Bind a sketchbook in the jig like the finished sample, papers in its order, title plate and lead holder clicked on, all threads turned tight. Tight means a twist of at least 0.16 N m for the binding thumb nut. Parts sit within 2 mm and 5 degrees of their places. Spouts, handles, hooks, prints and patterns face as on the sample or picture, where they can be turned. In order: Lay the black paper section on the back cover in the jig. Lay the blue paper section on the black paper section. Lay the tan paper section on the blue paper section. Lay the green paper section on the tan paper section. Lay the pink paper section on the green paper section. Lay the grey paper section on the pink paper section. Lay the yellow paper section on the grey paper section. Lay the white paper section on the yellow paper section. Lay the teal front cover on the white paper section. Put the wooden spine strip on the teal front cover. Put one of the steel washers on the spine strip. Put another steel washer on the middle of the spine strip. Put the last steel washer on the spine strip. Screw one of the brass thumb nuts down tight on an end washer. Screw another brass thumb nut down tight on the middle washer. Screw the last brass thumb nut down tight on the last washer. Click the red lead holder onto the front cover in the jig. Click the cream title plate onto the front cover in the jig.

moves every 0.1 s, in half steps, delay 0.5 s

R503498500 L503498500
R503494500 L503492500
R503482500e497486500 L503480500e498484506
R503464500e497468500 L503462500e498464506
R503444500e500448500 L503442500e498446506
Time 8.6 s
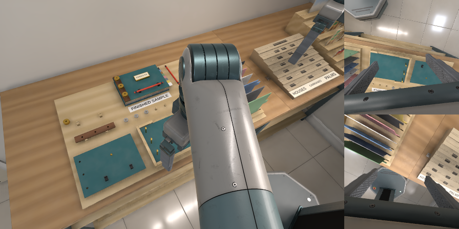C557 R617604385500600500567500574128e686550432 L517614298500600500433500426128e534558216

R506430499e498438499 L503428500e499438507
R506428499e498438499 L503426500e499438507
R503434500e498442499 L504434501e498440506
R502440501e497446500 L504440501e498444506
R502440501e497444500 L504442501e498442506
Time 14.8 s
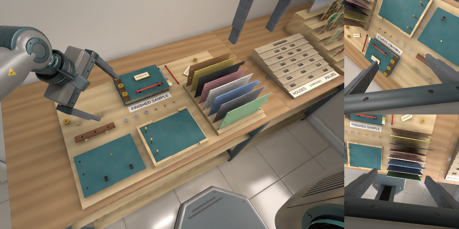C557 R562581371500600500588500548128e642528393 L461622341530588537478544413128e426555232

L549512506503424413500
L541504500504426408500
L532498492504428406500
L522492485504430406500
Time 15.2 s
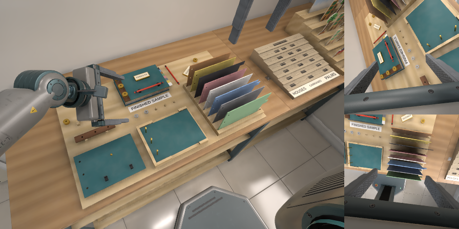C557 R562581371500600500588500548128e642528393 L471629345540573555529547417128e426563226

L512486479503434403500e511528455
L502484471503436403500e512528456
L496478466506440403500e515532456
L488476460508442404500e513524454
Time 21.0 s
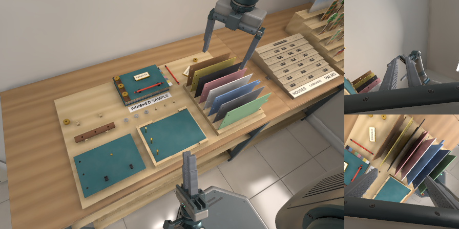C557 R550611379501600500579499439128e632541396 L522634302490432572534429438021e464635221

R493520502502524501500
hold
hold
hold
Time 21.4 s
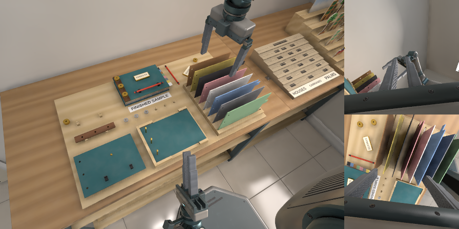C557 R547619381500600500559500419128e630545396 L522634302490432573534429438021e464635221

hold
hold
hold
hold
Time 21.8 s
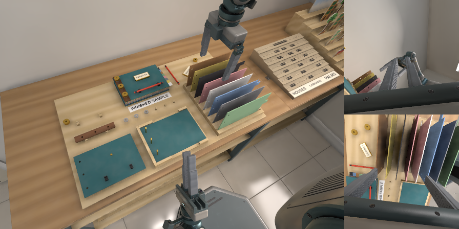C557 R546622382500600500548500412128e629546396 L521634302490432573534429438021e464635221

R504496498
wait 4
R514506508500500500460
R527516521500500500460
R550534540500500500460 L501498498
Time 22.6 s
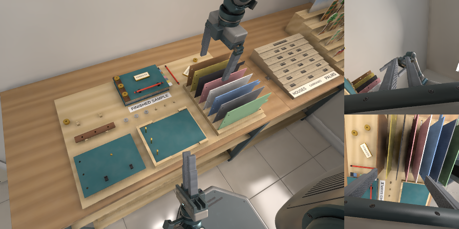C557 R546622382500600500548500412128e629546396 L521634302490432573534429438021e464635221

R564544554500500500460
R566546555500498500460
R555538546500500500468e553520501
R536524529e536510500
R520512513500500500500e516504500
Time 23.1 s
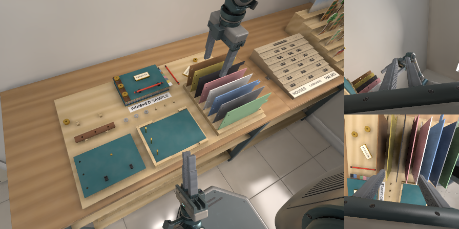C557 R549624384500600500548500412080e632548396 L521634302490432573534429438021e464635221

hold
hold
hold
hold
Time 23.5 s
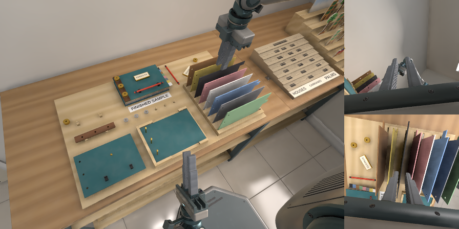C557 R557630392500600500548500412018e641551396 L522633302490432573534429438021e464634221

R501512498
R501528498
R501550498
R501560498
R501552498
R501534498
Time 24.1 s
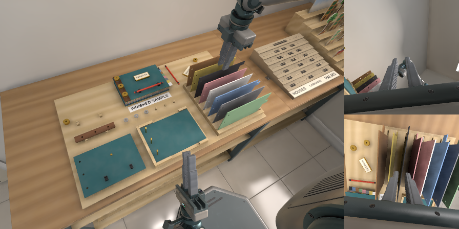C557 R558631393500600500548500412018e642551396 L521634302490432573534429438021e464634221

hold
hold
hold
hold
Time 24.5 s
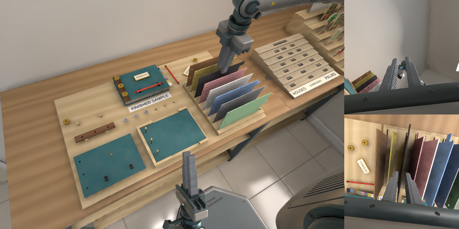C557 R558638393500600500548500412018e642556396 L521634302490432573534429438021e464634221

R501500498500500500482
hold
hold
hold
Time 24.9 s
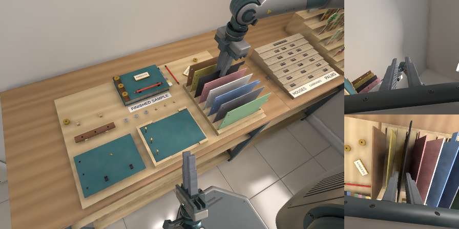C557 R558641393500600500548500412018e642557396 L521634302490432573534429438021e464634221

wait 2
R501476498
R501448498
R501406498
R502374497e508430499
R502354497e502418497
R501346496e499414494
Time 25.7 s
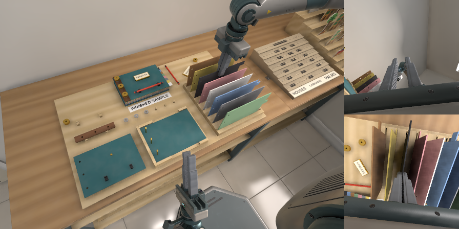C557 R558641393500600500548500412002e642557396 L521634302490432573534429438021e464634221

R497350490498500499500e491420493
R492364481494500498500e483428492
R474402449485500490500
R456446414472500483500
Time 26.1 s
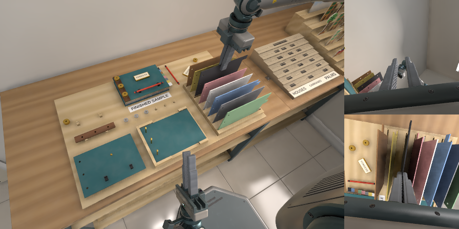C557 R558628393500600500548500412002e643548396 L521634302490432573534429438021e464635221

R440484383463500479500
R428506366457500476500
R426514359456500475500
R424516355453500475500
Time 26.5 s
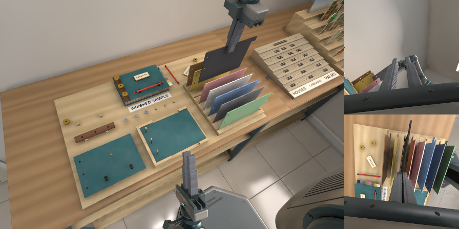C557 R558606391500600499548499412002e641537395 L521633302490432573534429438021e464635221

R425516353453500475500
R424514355453500475500e364554466
R425514356453500475500
R427514360456500475500
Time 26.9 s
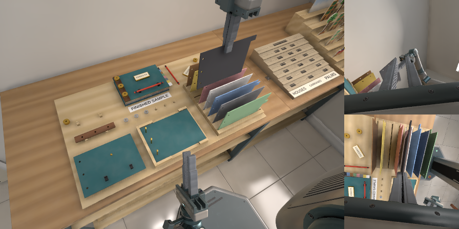C557 R548603375511597480547477414002e623538394 L521634302490432573534429438021e464635221

R435510376461500479500
R447508399468500482500 L502498501
R467504435479500488500 L501490508
R485502465 L501480518
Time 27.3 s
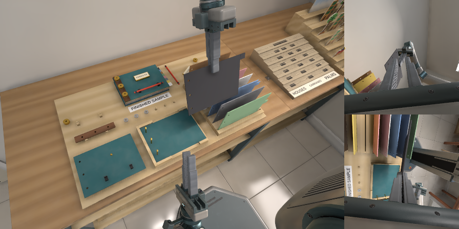C557 R536606353524587457542451424002e602546390 L521634302490432573534429438021e464635221

L501468531
L499462537e486488524
L498468532
L499478520
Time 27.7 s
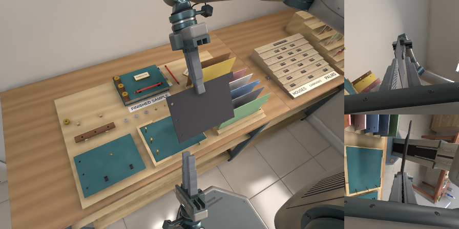C557 R526608335533573441535432436002e587555384 L521634302490432573534429438021e464635221

L501490508
hold
hold
L503498500500500500480
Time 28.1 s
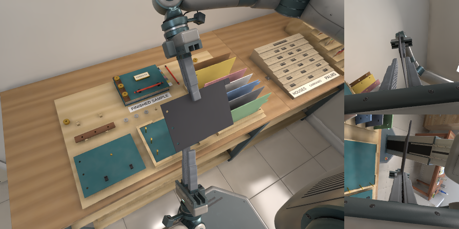C557 R524608332534571438534429438002e586556383 L521629306490432573534429438021e462633224

hold
hold
hold
hold
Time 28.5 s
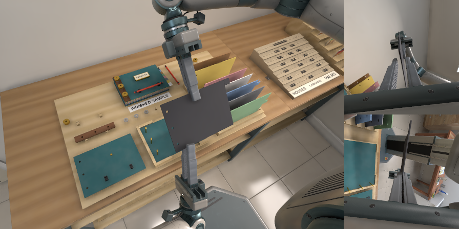C557 R524608332534571438534429438002e586556383 L520628308490432573534429438021e462633225

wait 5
R506498499499500502516
hold
hold
hold
R500494503 L504502495
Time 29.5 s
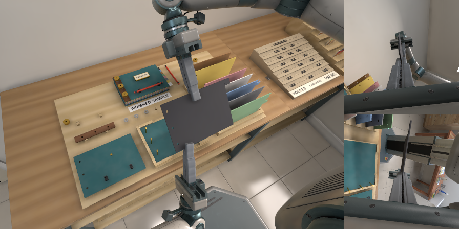C557 R524608332534571438534429438002e586556383 L520628308490432572534429438002e462633225

R497488508 L507508491
R492482514502500501500 L510518485498500499500
R489482517506500502500 L511526483497500498500
R483496515514500508500 L506532489488500493500
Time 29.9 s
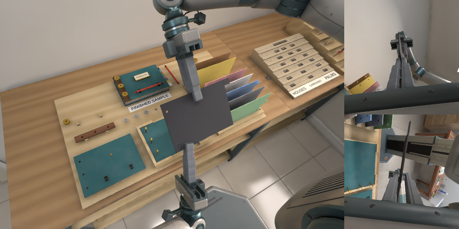C557 R524608332534571438534429438018e586556383 L520628308490432573534429438002e462633225

R475518508524500514500 L496538502477500487500
R469540501533500519500 L485542516467500481500
R465554495541500522500 L478544524459500478500
R464558494544500525500 L474546526456500475500e481480482
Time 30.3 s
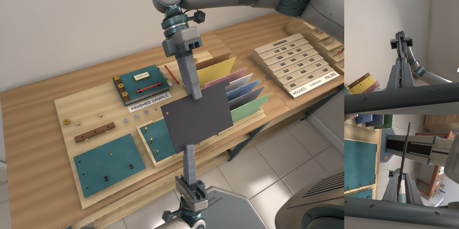C557 R523606334534571438534429438018e585555383 L521629307490432573534429439002e463634224

R464560494546500526500 L474548526456500475500
R464560494546500526500 L474548526456500475500
R464560494546500526500 L477550525454500474500
R461558494544500528500e474470482 L477550525454500474500
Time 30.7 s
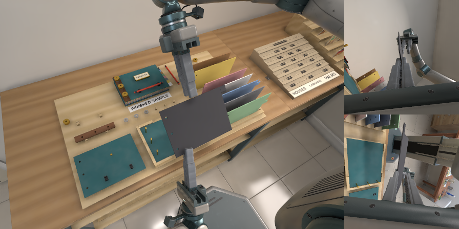C557 R519609335529580447539440430018e584551382 L520635307485442580529420448002e463634220

R461556494544500528500 L478550524454500474500
R465550495541500525500 L479546519459502478500
R471540498535500523500 L485538516467502481500
R480528497526500516500 L488526511476502486500e479484504
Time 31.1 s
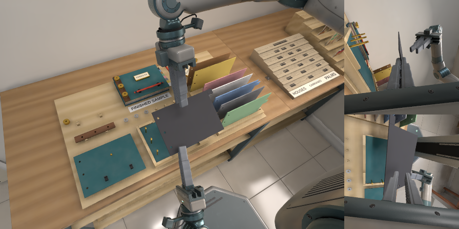C557 R514619334518593468545464418018e582547381 L516643311479465591517407469002e460630218

Le485490506
L499506504492500497500
L502500501
hold
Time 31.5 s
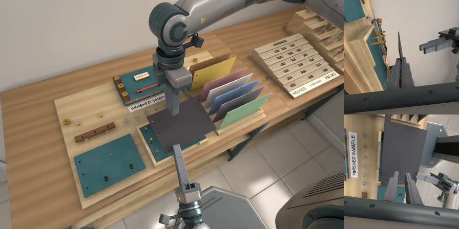C557 R507628334506599491548490413018e577543377 L512651315477491597505400492002e456626216

hold
hold
R519500508 L500498497
R541500520 L495498493
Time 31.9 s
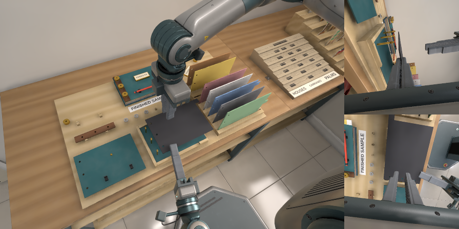C557 R505631334500600500548500412018e576542376 L511653316477500597500400500002e455625217

R573500537 L487500490
R597498552 L482502488
R615498561 L478502485
R624498566e619488559 L480502487502500501500
R627500565500500500500e627486555 L486500489
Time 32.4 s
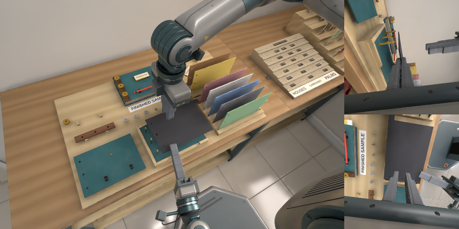C557 R506631334500600500548500412018e577542377 L510653316477501597500400501002e454625216

R629500567 L492500494
R629500567 L498504496
R629498567 L501508498
R629500567 L501510498
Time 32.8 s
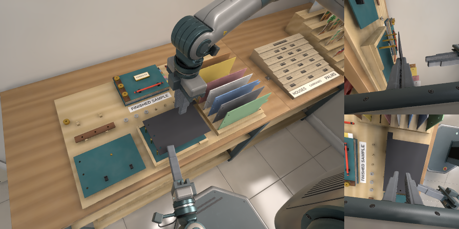C557 R520631342500600500548500412018e592541386 L507654315477501597500400501002e452622214

R629500567e645496523 L501512498
R629500567e644496515 L501510498
R625498564e645496508 L503508500
R607498555e624500502 L503504500
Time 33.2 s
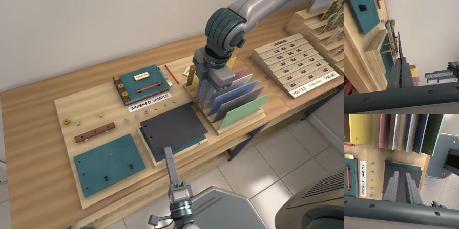C557 R539631352499600500548500412018e613539393 L506655314477500597500400500002e452622213

R584498542e597502498
R554500525 L501500498
hold
hold
